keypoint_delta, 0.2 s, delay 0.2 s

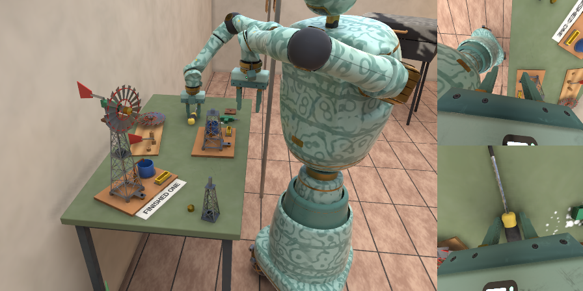R -118 714 1485, 0 100 1, 100 0 -8, 39. L 99 452 1003, 0 100 -2, -96 0 28, 50. Base. Camera 729, 0 51 86, 100 0 0

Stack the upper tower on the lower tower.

R500494500 L505505498 B500500500
